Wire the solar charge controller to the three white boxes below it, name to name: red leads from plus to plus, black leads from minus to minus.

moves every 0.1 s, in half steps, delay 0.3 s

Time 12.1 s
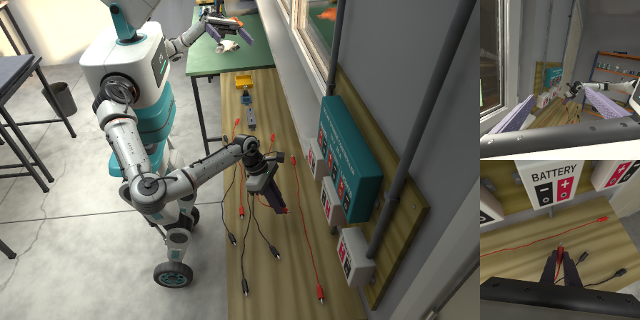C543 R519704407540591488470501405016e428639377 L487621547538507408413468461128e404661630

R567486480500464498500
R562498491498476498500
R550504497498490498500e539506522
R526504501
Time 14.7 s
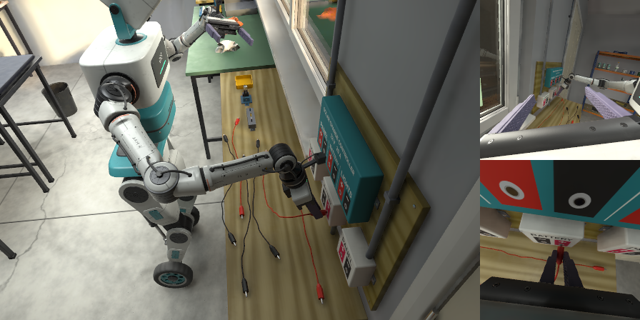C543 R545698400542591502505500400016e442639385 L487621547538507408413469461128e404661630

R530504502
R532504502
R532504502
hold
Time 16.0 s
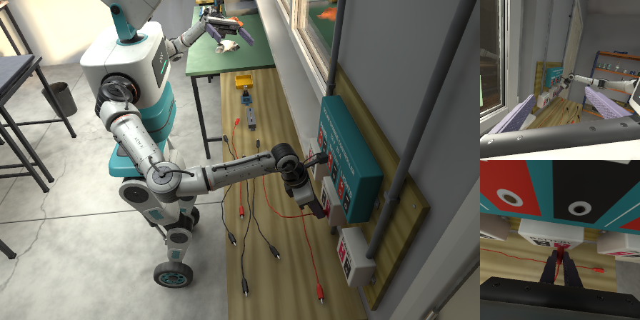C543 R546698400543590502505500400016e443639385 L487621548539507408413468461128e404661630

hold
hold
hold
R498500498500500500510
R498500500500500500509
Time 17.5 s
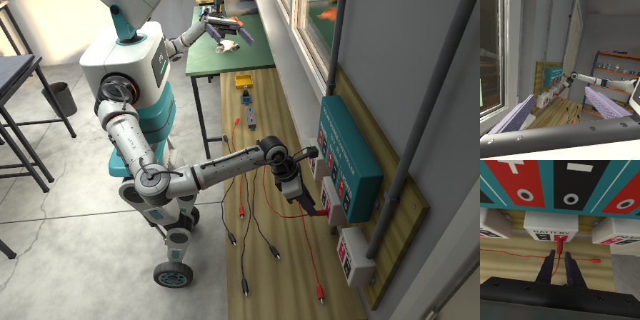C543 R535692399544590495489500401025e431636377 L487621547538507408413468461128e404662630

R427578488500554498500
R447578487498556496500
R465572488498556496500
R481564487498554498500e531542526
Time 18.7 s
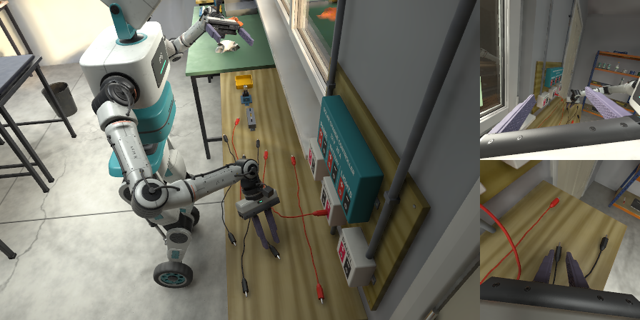C543 R508726392524586455412500452030e431651383 L487621547538507408413468461128e404661630

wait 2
R506512496
R510524493500500498500
R510530493
R506528494
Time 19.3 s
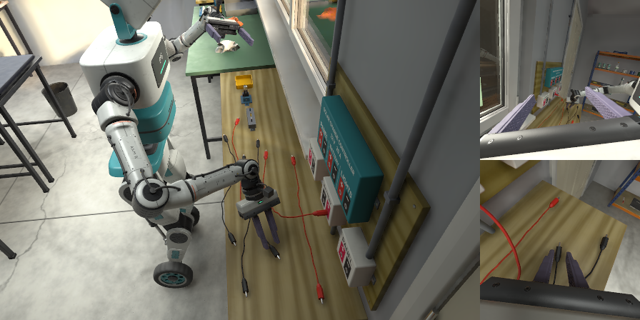C543 R508726392524586455412500452030e431651383 L487621547538507408413468461128e404661630

R504518498
R502510498
hold
hold
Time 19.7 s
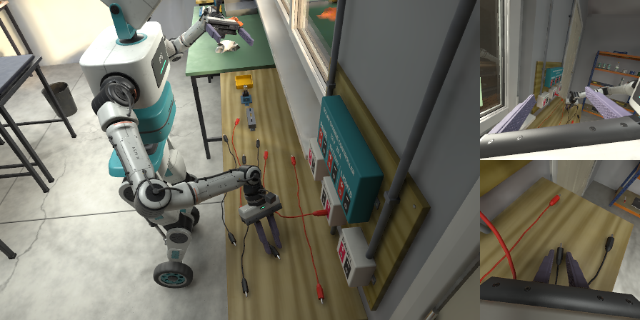C543 R510733390525586455412500452030e431653385 L487621547538507408413468461128e404661630

R500500500500500500470
hold
hold
hold
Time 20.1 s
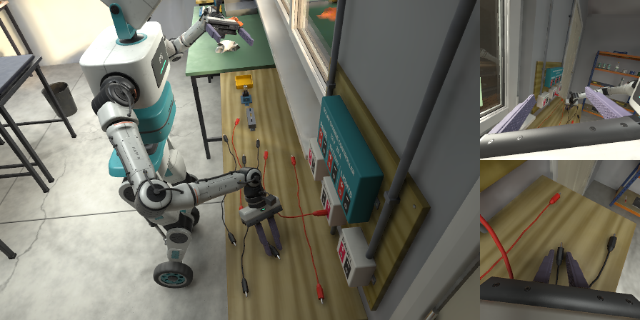C543 R510733390525586455412500452030e431654385 L487621547538507408413468461128e404661630

hold
hold
R496470506500496500500
R495440514500488500500
R495420520500478500500
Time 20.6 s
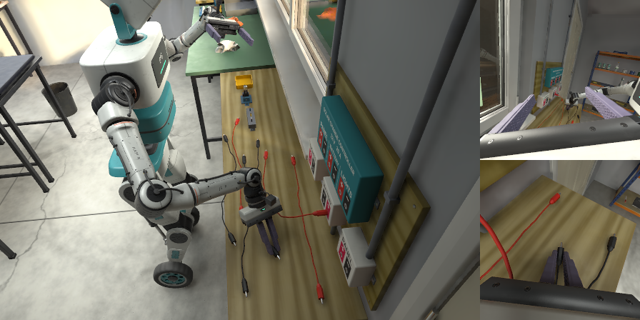C543 R510733390525586455412500452016e431654385 L487621547538507408413468461128e404661630

R499410524500468500500
R503404526498460500500e478444467
R510404530498454500500
R516412533500450500500
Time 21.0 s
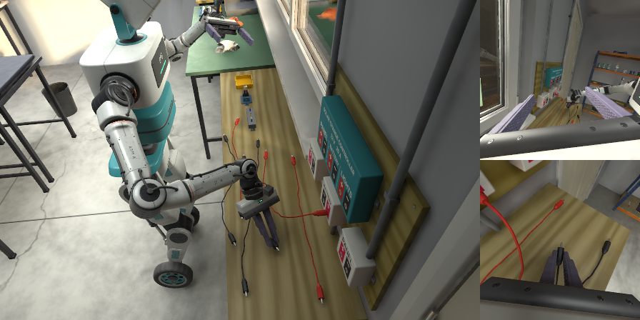C543 R509720394531585458419501441016e427646379 L487621547538507408413468461128e404661630

R522424535500448500500
R530444534500448500500
R538464534500448500500
R552486529500448498500
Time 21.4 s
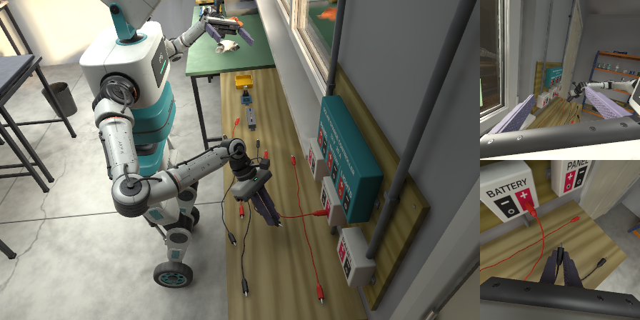C543 R512699401544585471445500417016e423635374 L487621547538507408413468461128e404661630

R564504527500450498500
R569516522500454498500
R571520516500462498500
R563518509498476498500
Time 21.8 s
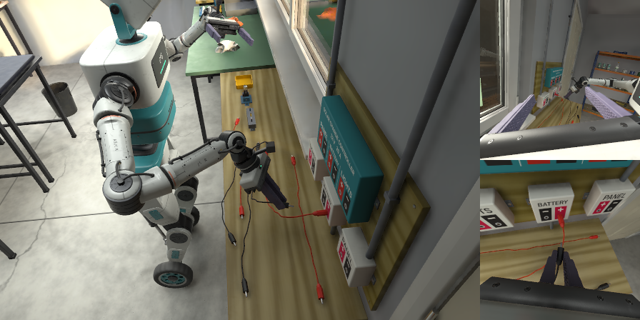C543 R522693408552585490481500402016e424634374 L487621547538507408413468461128e404661630

R548514505498488500500
R528506502
hold
hold
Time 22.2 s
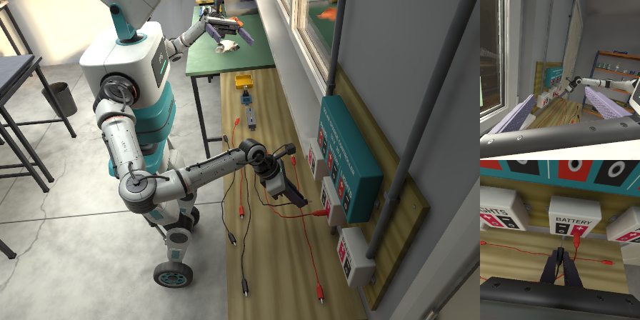C543 R536697411553585503505500400016e432639379 L487621547538507408413468461128e404661630

hold
hold
hold
hold
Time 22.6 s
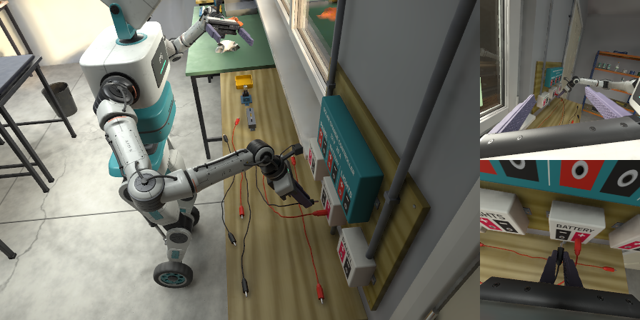C543 R538697411553585503506500400016e433639379 L487621547538507408413468461128e404661630

R508502502
R518502503500498500500
R518500503
R516498501
R514498499500500498500
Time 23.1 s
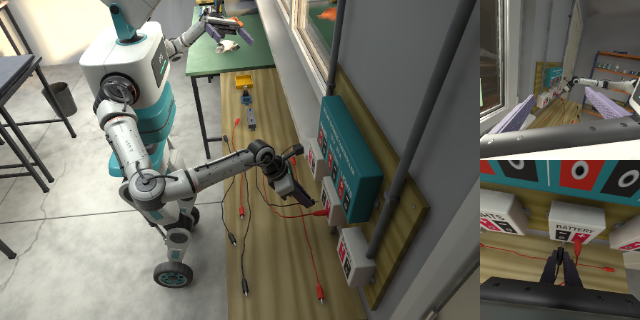C543 R540698411553585503507500400016e435640380 L487621547538507408413468461128e404661630

R514500501
R516500501
R520500501
R526500501
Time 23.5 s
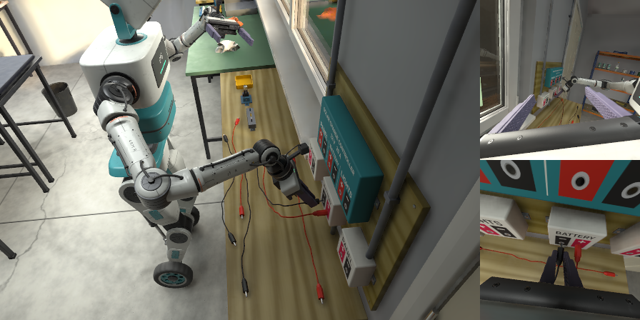C543 R543698411554584504507500400016e437641382 L487621547538507408413468461128e404661630

R526500501e517498509
R528502500e517498509
R530502502
R530502502
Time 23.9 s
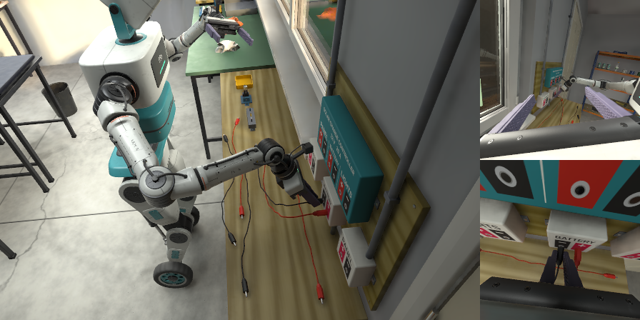C543 R545697412552585504507500400016e440641383 L486621547538507408413469461128e404662630

hold
hold
hold
R508502500
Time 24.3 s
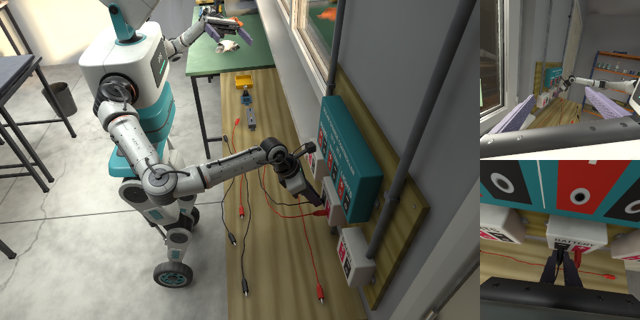C543 R546697412552586503507500400016e441641384 L486621547538507408413469461128e404662630

R496502500
R494502500
R494502498
hold
hold
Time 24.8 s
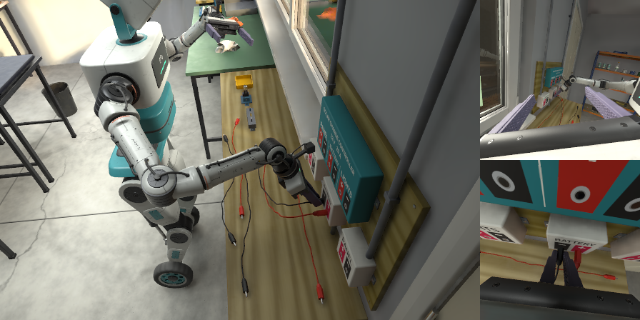C543 R546698412554584503507500400016e439641383 L487621548539507408413468461128e404662630

R500500500500500500500
hold
hold
hold
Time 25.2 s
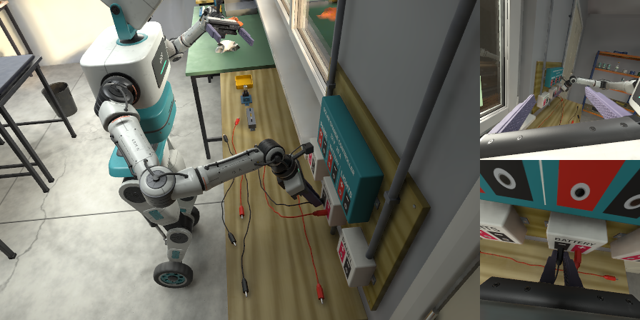C543 R546698412554584504507500400016e439641383 L487621547538507408413468461128e404662630

R498500498500500500510
R498500500500500500509
hold
hold
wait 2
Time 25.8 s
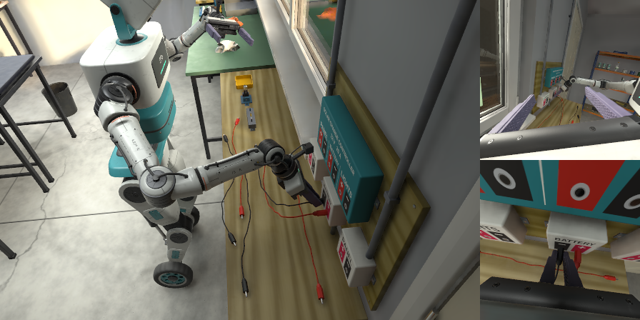C543 R546698412554584504507500400022e439641383 L487621547538507408413468461128e404662630

R494490498500502500500
R475466491502510500500
R459452480502522498500
R444460459502536496500
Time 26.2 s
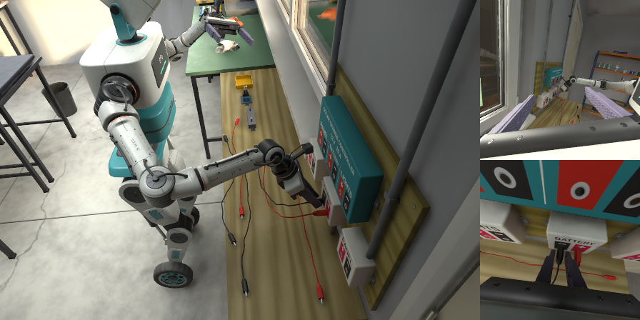C543 R545697411554584503506500400025e438640382 L487621547538507408413468461128e404662630

R441482437504548496519
R447508417504552494500
R461532406502552494500
R477548403502550494500
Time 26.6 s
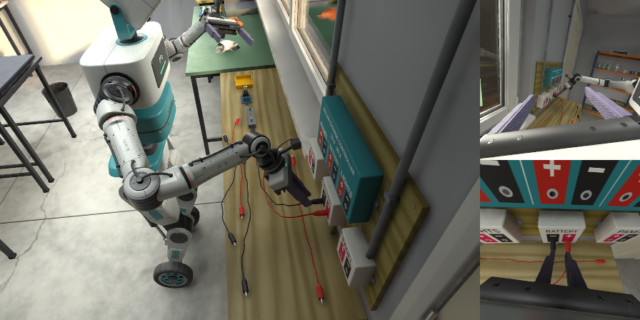C543 R534689403556583491481502402025e429636376 L487621547538507408413468461128e404662630

R493558404502548494500
R507564407500546494500
R519566415500544496500e533532522
R530568420500546494500
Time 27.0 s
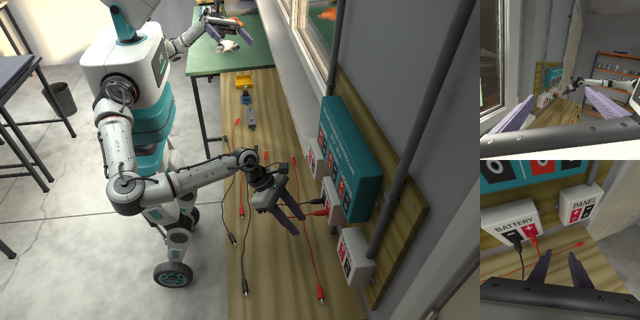C543 R529700379551580469442506419044e423637374 L487621547538507408413468461128e404662630

R536566426498546494500
R535564440498542494500
R532558454498536496500
R524552469498526496500
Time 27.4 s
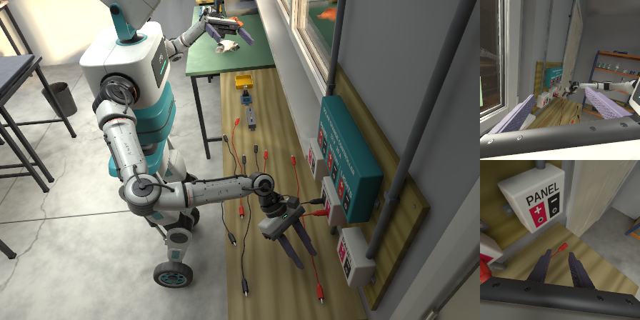C543 R534713363542578454420508440044e433645381 L487621547538507408413468461128e404662630

R519538483498516496500
R510518493
hold
R500498500
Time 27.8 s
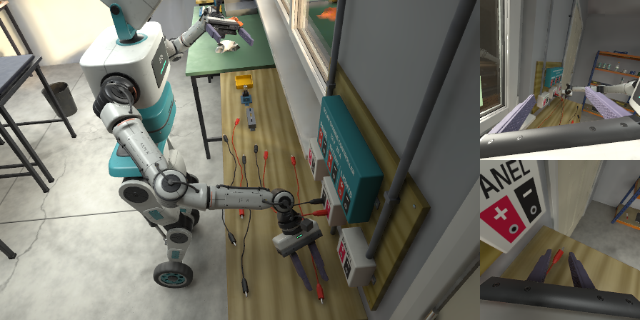C543 R539725356533577445410509458044e444652393 L487621547538507408413468461128e404661630

hold
hold
hold
hold
R506512498498500502500
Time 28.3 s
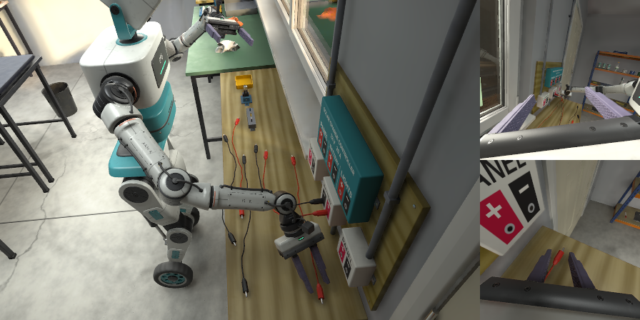C543 R540725356534576445410510458044e445653393 L487621547538507408413468461128e404662630

R512524493
R512530493
R506526494
R504518496
R502510498
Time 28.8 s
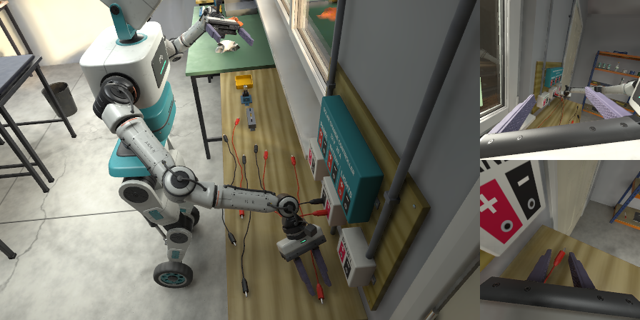C543 R541729354533576444410508458044e448654397 L487621547538507408413468461128e404662630

R500504498
R500502500
hold
R500500500500500500460
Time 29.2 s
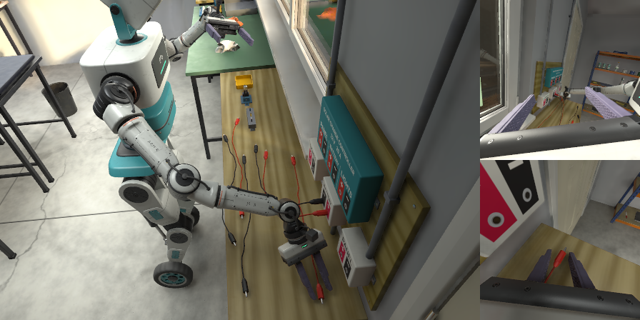C543 R542732354533576444410508458044e449655399 L487621547538507408413468461128e404662630

R500500500500500500460
R500500500500500500460
hold
hold
R500500500500500500477
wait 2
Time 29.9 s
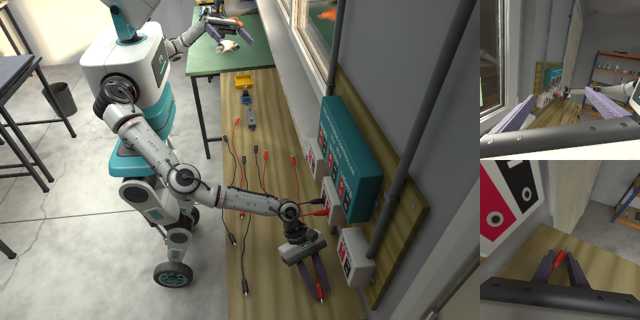C543 R542732354533576444410509458017e449655399 L487621547538507408413468461128e404662630

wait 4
R490476507500494500500
R479450515500486502500
R463438516500474502500e425464418
R451440519500462502500
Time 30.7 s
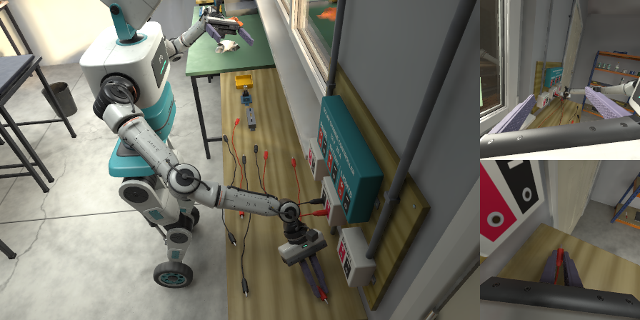C543 R542732354533576445410508457016e447654397 L487621547538507408413468461128e404662630

R441444517498454504500
R439448515498450504500
R447452513498446504500
R459452512498446504500
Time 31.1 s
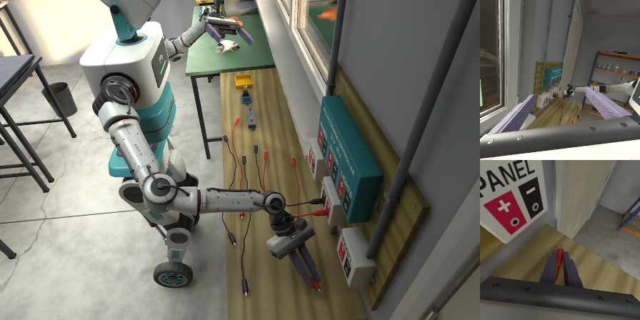C543 R533719358544576453422507438016e428645379 L487621547538507408413468461128e404662630

R479450511498446504500
R500450508498448504500
R524450507498448502500
R546452507496448500500
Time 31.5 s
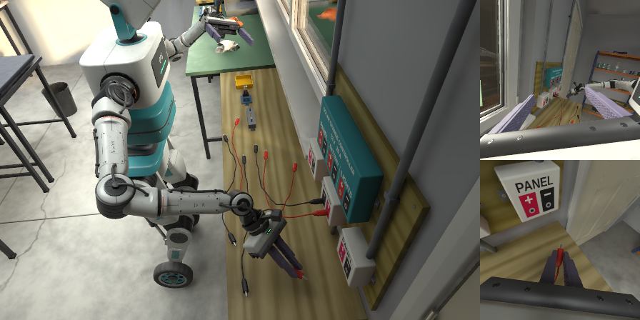C543 R522708360557577471451503413016e412630370 L487621547538507408413468461128e404662630

R560466507496454500500
R569480508496460500500
R567494508498472500500
R556502505498486500500
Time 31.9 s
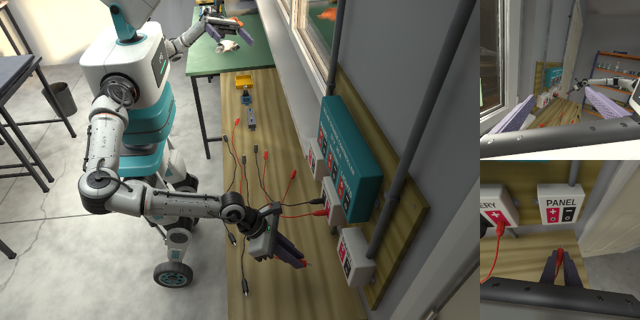C543 R531697362563577496492501400016e415629370 L487621547538507408413468461128e404662630

R532504502498494498500
R510502501
R500500500
hold
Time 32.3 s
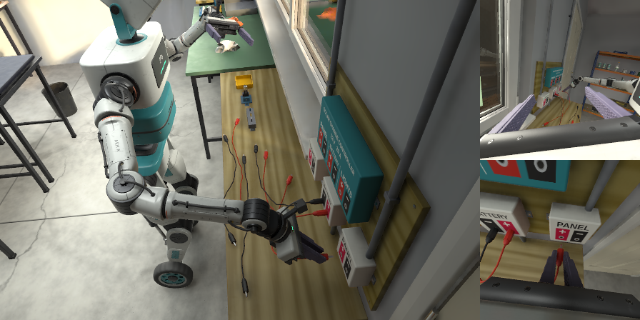C543 R542697364563578504506501400016e426636375 L487621547538507408413468461128e404661630

hold
hold
hold
R504498502500498498500
R508498504500496496500
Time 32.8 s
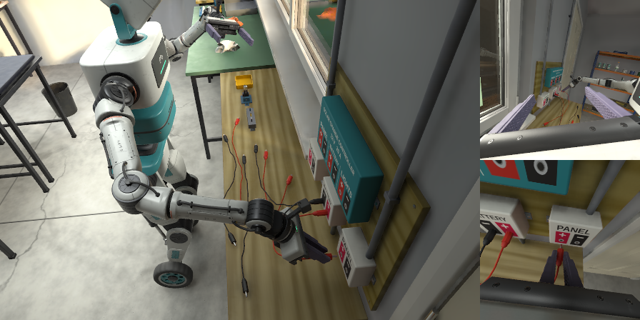C543 R543697363564577504506500400016e426636375 L487621547538507408413468461128e404661630

R512500503
R514500501
R514498501
R514498501
R516498501500500498500
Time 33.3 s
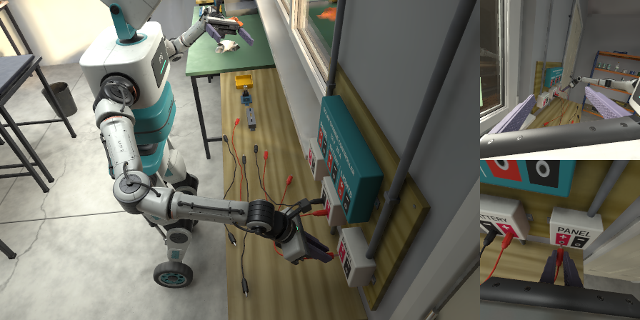C543 R545697364565576505508500400016e428637376 L487621547538507408413468461128e404661630

R520500501
R526500501
R530500502
R528500502
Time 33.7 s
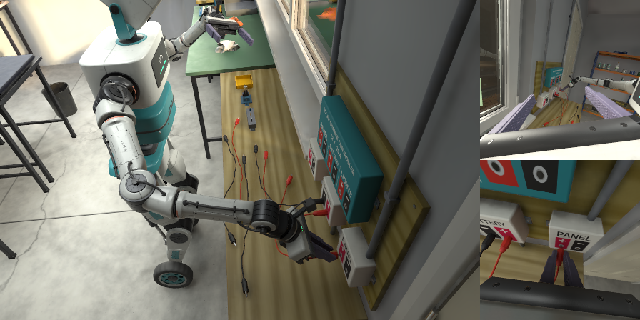C543 R547696364564576505508500400016e431638378 L486621547538507408413469461128e404661630

R532502502
hold
R530502502
hold
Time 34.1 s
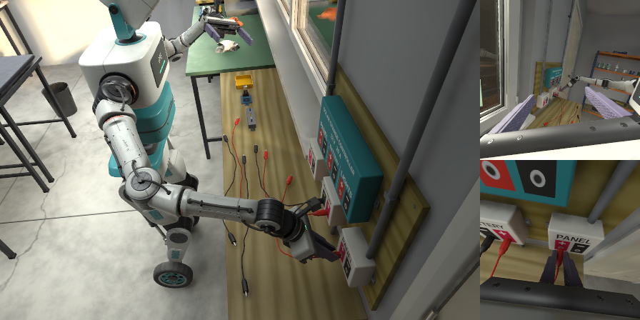C543 R548696364563577505508500400016e434638379 L486621548538507408413469461128e404661630

hold
R532502502
R534502502
hold
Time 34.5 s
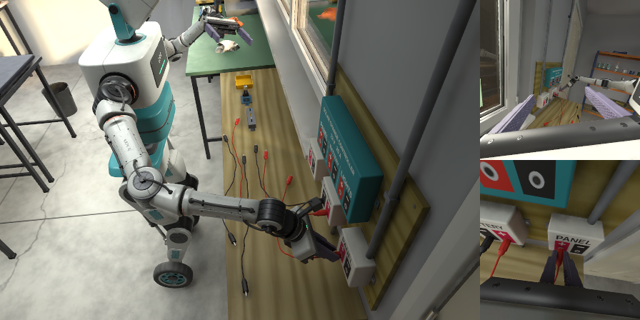C543 R549696364563578505509500400016e435638380 L486621548538507408413469461128e404662630

hold
R530502502
hold
R528502502
R512502501
R496502500e473492483
R494502500
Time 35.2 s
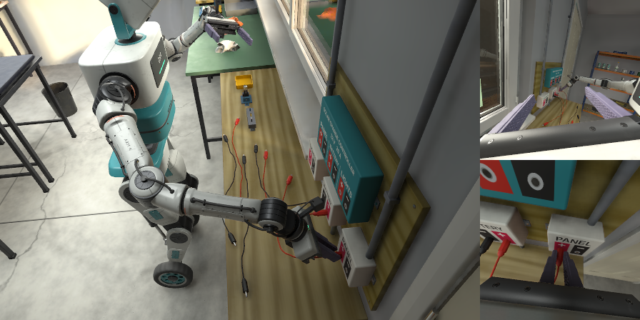C543 R549696364563578505509500400016e435638380 L486621548538507408413469461128e404662630

R494500500
R494500500
hold
R498498500500500500500 B500500500
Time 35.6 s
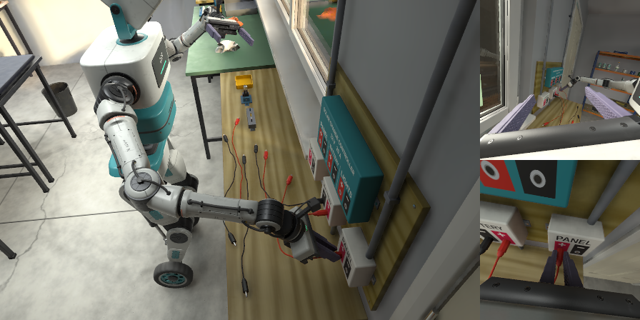C543 R549696364565576505508499400016e432637378 L487621548539507408413468461128e404661630

hold
hold
L500500500
R500498500
hold
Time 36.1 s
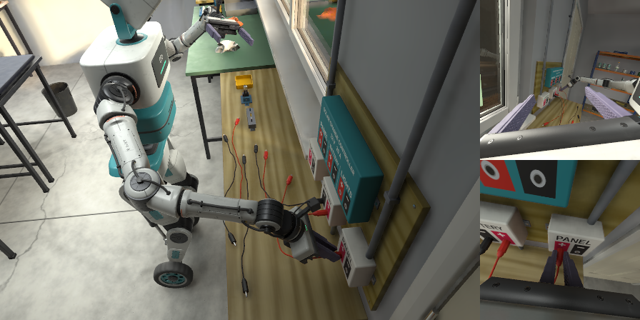C543 R549696364565576504507499400016e432637378 L487621547539507408413468461128e404661630

hold
hold
R500500500500500500510
R500500500500500500509
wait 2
R498500500
R486488499500504500500
R466468498500512500500
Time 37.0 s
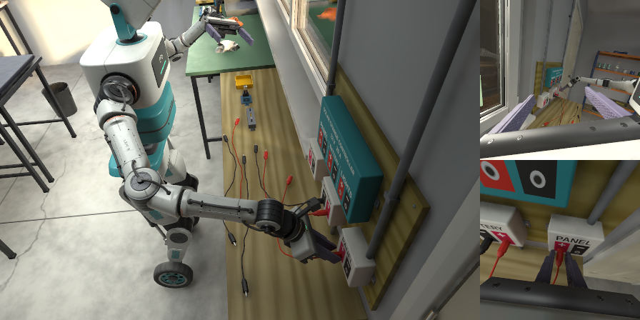C543 R549696364565576504507499400025e432637378 L487621547539507408413468461128e404661630

R448466499500526500500
R436480501500538500500
R428502504502546498505
R422522506502550498500
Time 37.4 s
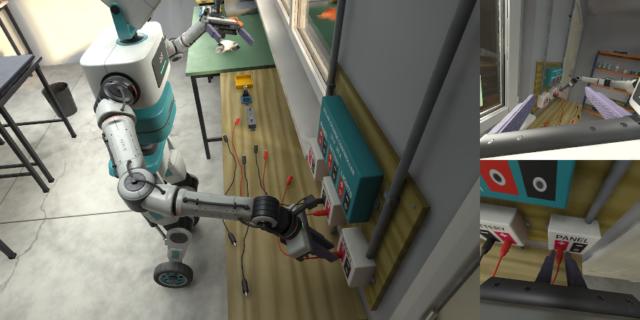C543 R544692364566576500500499400025e424632373 L487621547539507408413468461128e404661630

R416538506502552498500
R414548507500552498500
R412552507500552498500
R410554505500552498500
